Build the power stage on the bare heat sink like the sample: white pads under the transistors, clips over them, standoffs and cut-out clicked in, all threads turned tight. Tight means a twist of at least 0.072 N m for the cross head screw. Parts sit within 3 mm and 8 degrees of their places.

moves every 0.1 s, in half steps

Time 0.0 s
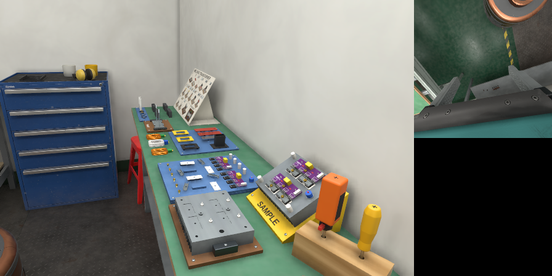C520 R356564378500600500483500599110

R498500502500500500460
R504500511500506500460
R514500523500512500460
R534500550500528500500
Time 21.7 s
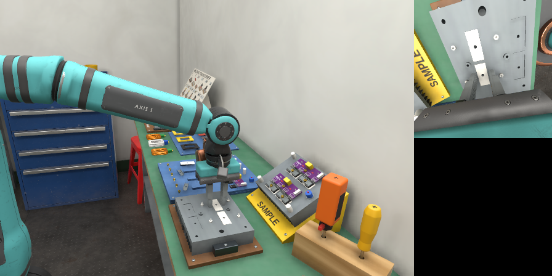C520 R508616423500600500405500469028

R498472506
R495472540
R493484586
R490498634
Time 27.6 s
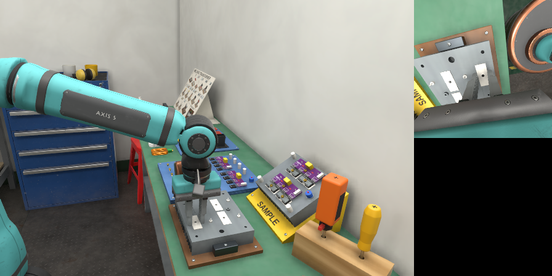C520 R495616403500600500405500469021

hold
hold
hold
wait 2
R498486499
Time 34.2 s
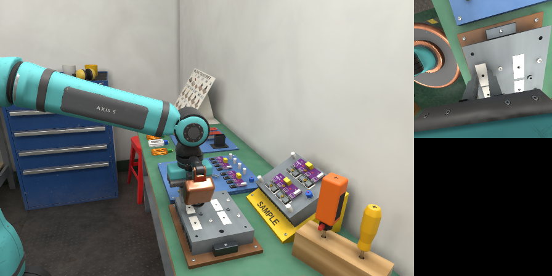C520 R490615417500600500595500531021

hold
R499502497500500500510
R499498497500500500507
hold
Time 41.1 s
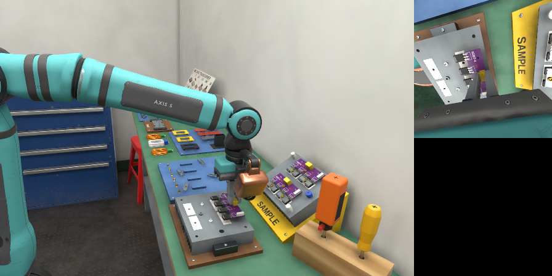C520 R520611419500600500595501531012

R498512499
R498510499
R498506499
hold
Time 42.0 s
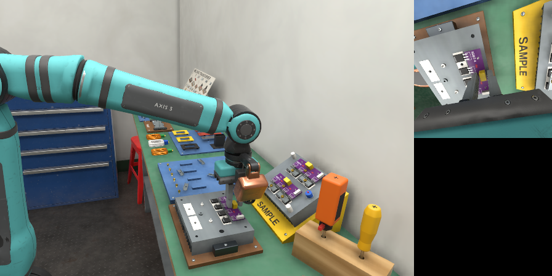C520 R521613419500600500595500531019

hold
R496494499
R496486499
R496468499
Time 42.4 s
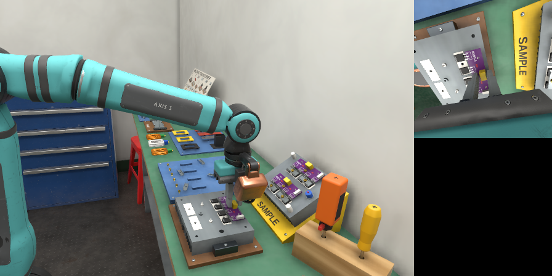C520 R520612419500600500595500531019

R498448499
R501436515500488500500
R505438542500468500500
R511448578500440500508
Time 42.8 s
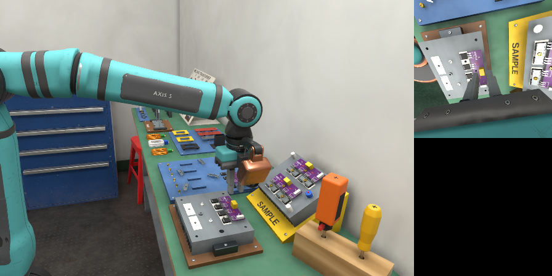C520 R521604421500600500593500537019

R515464612500414500500
R520476632500398500500
R521482641502390501500
R521486645501388501500
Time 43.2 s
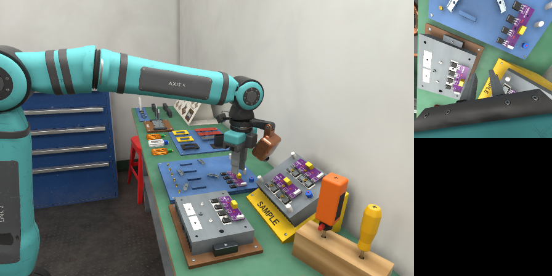C520 R525598445500600499553501585027

R522490646503386500500
R521510642502390499500
R519536634502396499500
R515566611502412500500
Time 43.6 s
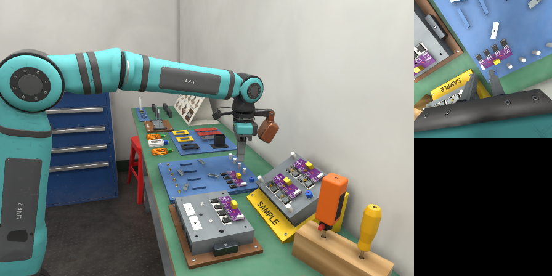C520 R528600466500600499499501600027

R511588580502436500500
R505588545502462500500
R501570521
R498544506
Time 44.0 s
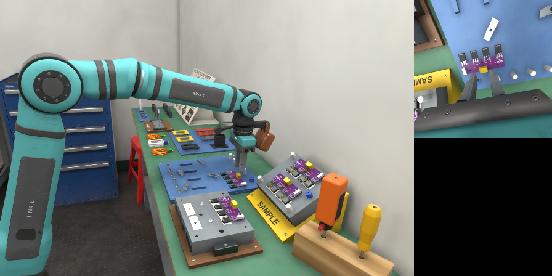C520 R530615477500600500469500595027

hold
hold
hold
hold
R498512499
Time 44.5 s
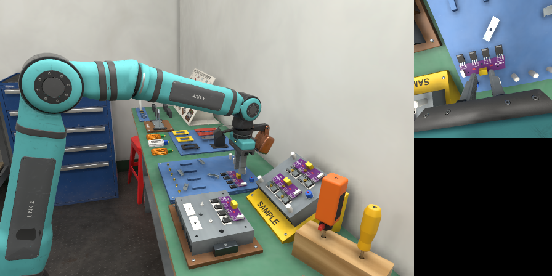C520 R530617477500600500469500595027

R498526499
R498530499
R497522501
hold
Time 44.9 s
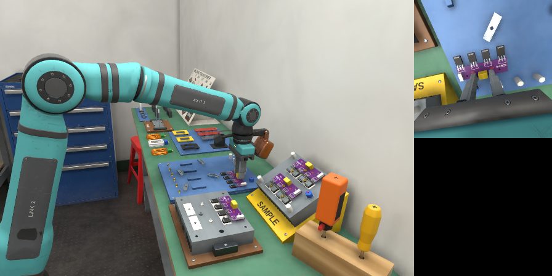C520 R530622477500600500469500595027

R496500499500500500488
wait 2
R498498499
R498498499501500498495
hold
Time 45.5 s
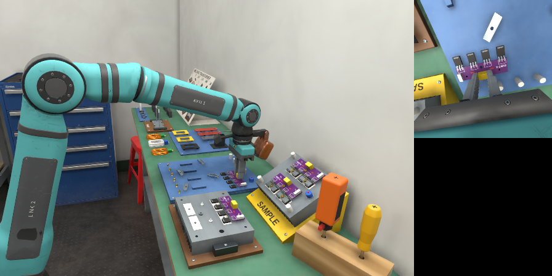C520 R530622477500600500469500595019

hold
R498498499500500500500
hold
hold
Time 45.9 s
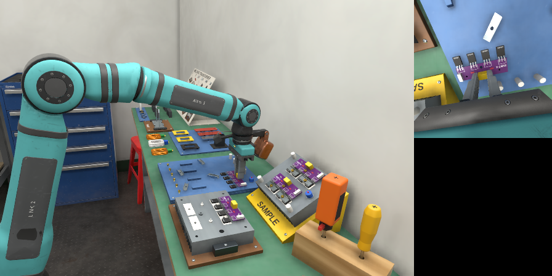C520 R530622477500600500469500595019

R498484499
R495468496
R487446475
R475434448
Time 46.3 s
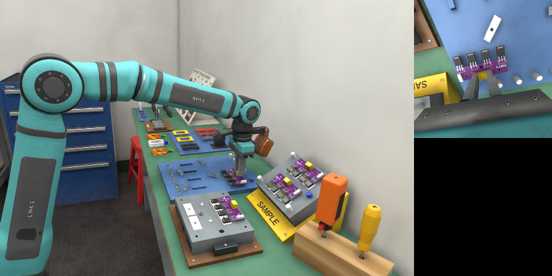C520 R530618476500600500469500595019

R460430411
R445436383
R437452364
R434470354
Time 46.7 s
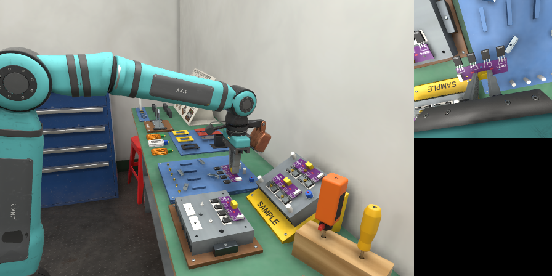C520 R522608459500600501469499595019

R433484352
R433490350
R432492352
R434496354
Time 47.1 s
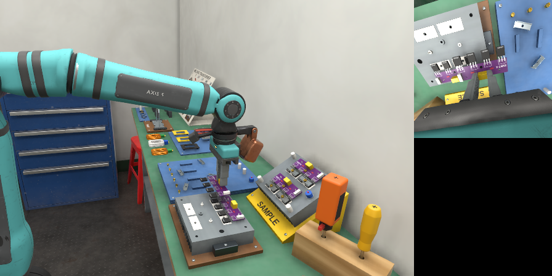C520 R511606434500600501469499595019

R442502369
R451512392
R468522431
R484528465
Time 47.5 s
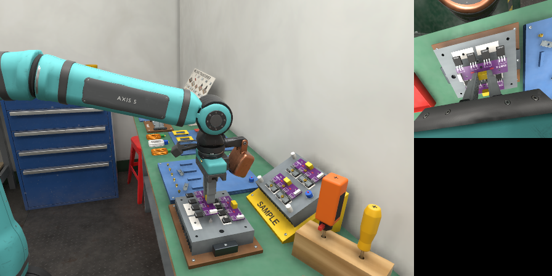C520 R502607414500600501469499595019

R495522490
hold
hold
hold
R498500499
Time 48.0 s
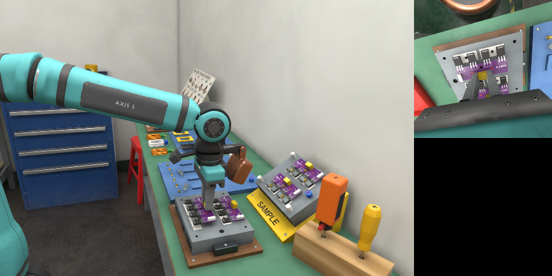C520 R502610413500600500469500595019

R498504499
R498508499
R498510499
R498510499
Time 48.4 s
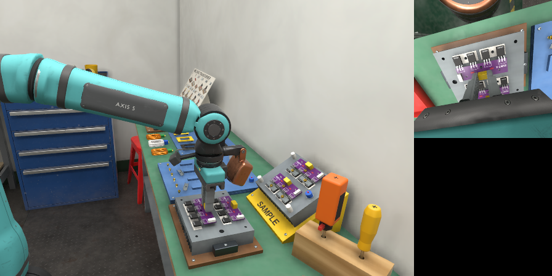C520 R502612413500600500469500595019

R498508499
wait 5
R496500499
hold
hold
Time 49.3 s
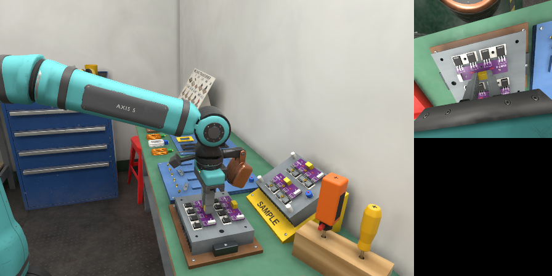C520 R502613413500600500469500595019

R496500501500500500510
R497500501500500500507
R498498499
hold
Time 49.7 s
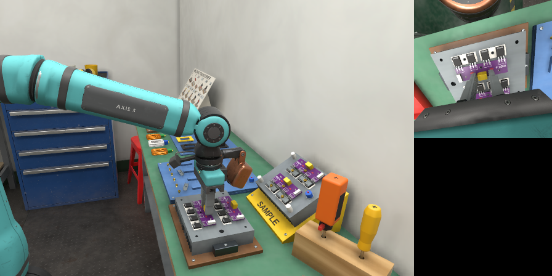C520 R502613413500600500469500595026

R496486499
R496464499
R500454521500506500500
R504462560500518500500
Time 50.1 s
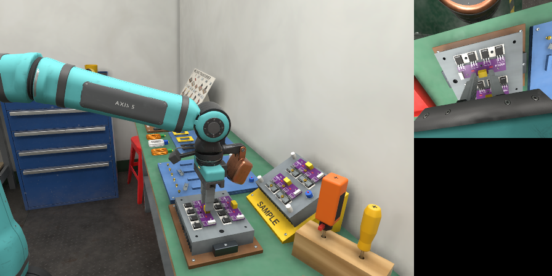C520 R502609414500600500470500595026

R506482605500532500495
R509502642500542500500
R511512663500548500500
R512518674500552500500
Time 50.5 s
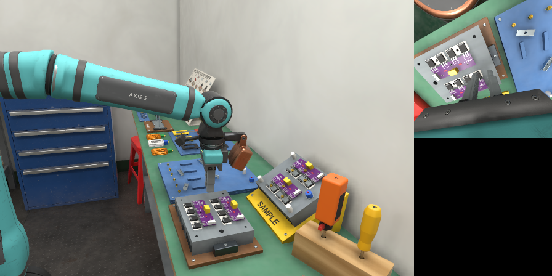C520 R504608435500600499491501600021

R512518676502554500500
R512518676502554500500
R509520666502550498500
R510526650502544498500
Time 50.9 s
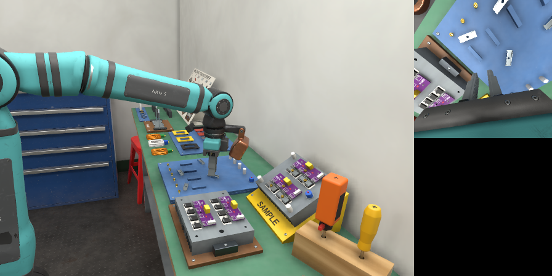C520 R506612464500600499522501598021

R505530612502534500500
R503536566
R500530525
R500518504502502499500
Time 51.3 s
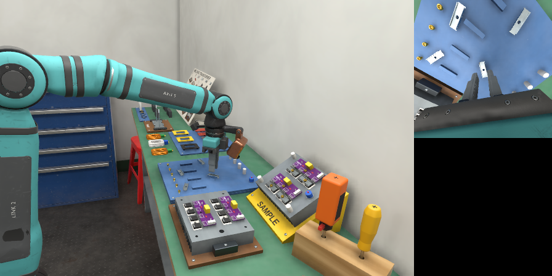C520 R507618479500600499536501593021

hold
hold
hold
R497512499500502500500
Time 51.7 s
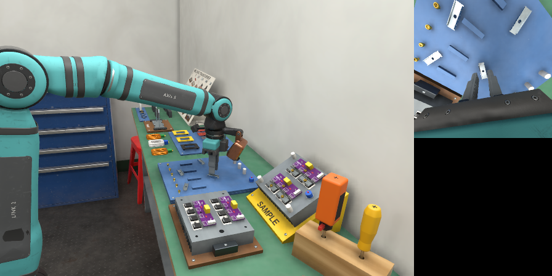C520 R507619479500600500536500593021

R497526499
R498530501
R498520501
hold
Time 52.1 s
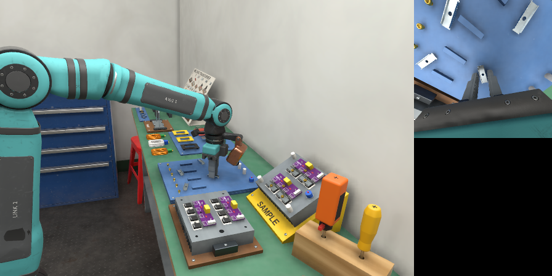C520 R507623479500600500537500593021

R497500499500500500488
R497498499
hold
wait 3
R497484499
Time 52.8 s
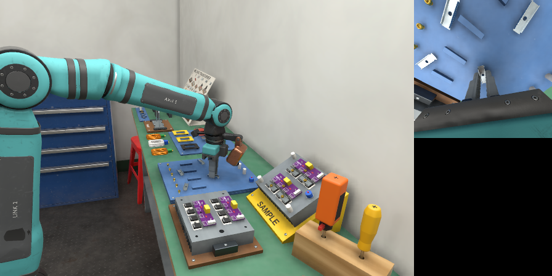C520 R507623479500600500537500593013

R497472493500502500500
R501460459500514500500
R505456416500530500500
R510458370499546498500
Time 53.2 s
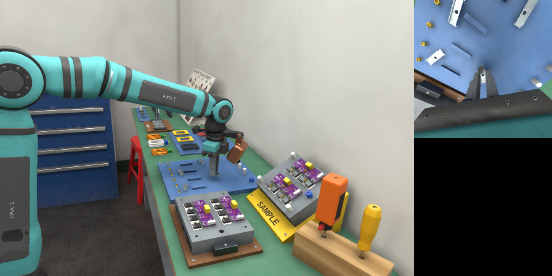C520 R508619476499600500541500591013

R509460340499556498500
R512466325499562498500
R512472318500564500500
R514476318497564500500
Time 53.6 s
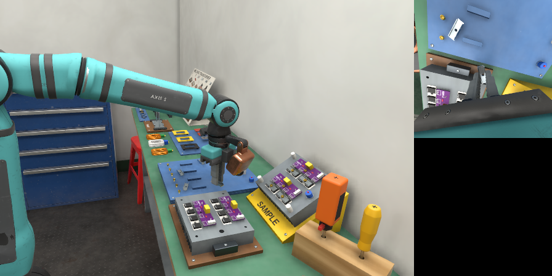C520 R510613446500600501572499570013

R512482319497564500500
R510486331497560500500
R509490352497552501500
R506502396498538499500
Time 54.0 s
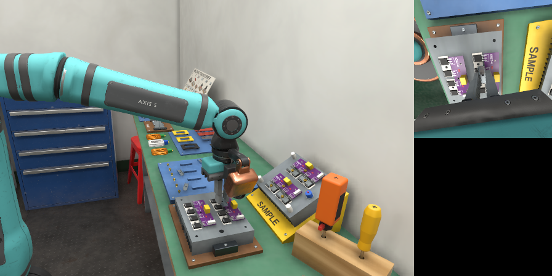C520 R512610417500600501592500540013

R503512438498522499500
R500514472498510499500
hold
hold
